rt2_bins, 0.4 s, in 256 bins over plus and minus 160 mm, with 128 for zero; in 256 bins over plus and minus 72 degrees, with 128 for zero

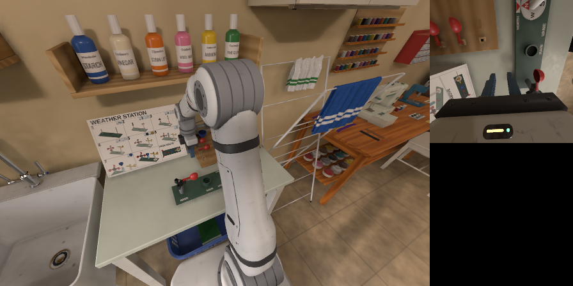R 543 32 141, -1 -1 -100, -100 -5 1, 25. Base. Camera 3 120 660, 71 -27 -65, -36 -93 0

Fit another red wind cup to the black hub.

0 196 87 98 129 127 129 198 128 128 128
